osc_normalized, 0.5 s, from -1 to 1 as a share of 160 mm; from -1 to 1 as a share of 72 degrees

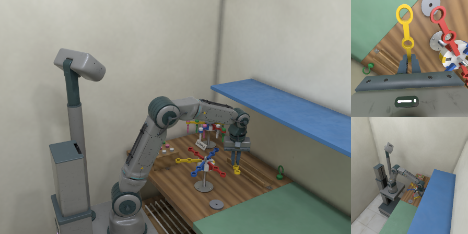R 564 -25 156, 8 5 -100, -85 52 -4, 9. Base. Camera -287 -1035 934, 43 81 -40, 89 -46 3

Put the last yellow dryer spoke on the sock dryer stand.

[-0.174, 0.147, 0.110, 0.009, 0.053, 0.488, 1.00, 0.000, 0.000, 0.000]
